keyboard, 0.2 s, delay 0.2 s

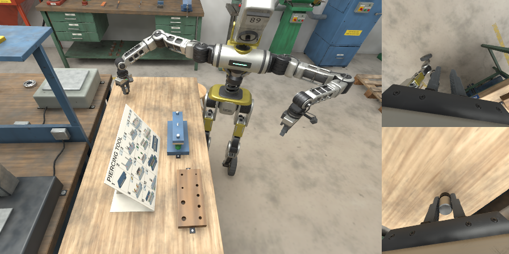R -397 873 1138, -1 100 0, -48 -1 -88, 26. L 517 746 693, 0 100 -1, -72 0 -69, 23. Base. Camera 921, 4 73 69, 100 -5 0

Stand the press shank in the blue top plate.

R> d32 r10 s32 q8 x10
